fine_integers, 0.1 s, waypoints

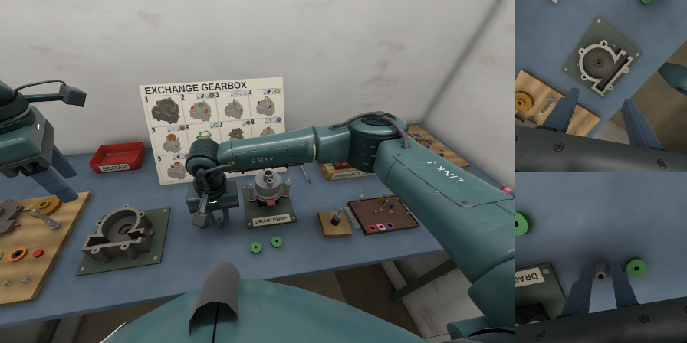R 408 45 894, -1 0 -100, -1 100 0, 26. L 399 288 1087, 1 -1 -100, -91 -42 0, 58. Base. Head -9 45. Camera 110 -12 1353, 70 -11 -70, -15 -99 0
40766,4456,89372,192,-31345,-5,2621,39933,28806,108655,26486,-16894,146,5766,0,0,0,-1489,7796

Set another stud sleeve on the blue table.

40767,4456,90572,450,-31322,-43,2621,39900,28718,108692,26486,-16898,149,5766,-39,-36,1,-1525,7796
